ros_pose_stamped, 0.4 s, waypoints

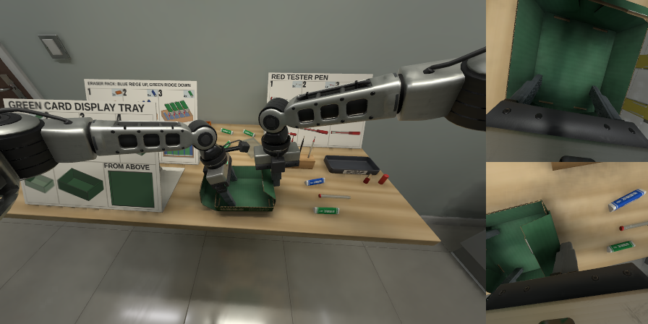R 458 -99 57, 0 -14 -99, -1 -99 14, 0. L 462 33 16, 0 -32 -95, -100 1 0, 92. Base. Head 0 40. Camera 123 0 413, 77 0 -64, 0 -100 0
right_pose: {position: {x: 0.4578, y: -0.0992, z: 0.0574}, orientation: {x: 0.998, y: -0.004, z: -0.001, w: 0.069}}
right_gripper: {position: 0.0000}
left_pose: {position: {x: 0.4617, y: 0.0333, z: 0.0160}, orientation: {x: 0.694, y: -0.702, z: 0.113, w: 0.114}}
left_gripper: {position: 0.0916}
base: {forward: 0.0000, left: 0.0000, turn_left: 0.000}
head: {pan: 0.000, tilt: 0.699}

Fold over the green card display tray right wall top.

right_pose: {position: {x: 0.4594, y: -0.1010, z: 0.0996}, orientation: {x: 0.997, y: 0.027, z: -0.004, w: 0.075}}
right_gripper: {position: 0.0007}
left_pose: {position: {x: 0.4616, y: 0.0336, z: 0.0034}, orientation: {x: 0.695, y: -0.701, z: 0.111, w: 0.113}}
left_gripper: {position: 0.0918}
base: {forward: 0.0001, left: -0.0002, turn_left: 0.000}
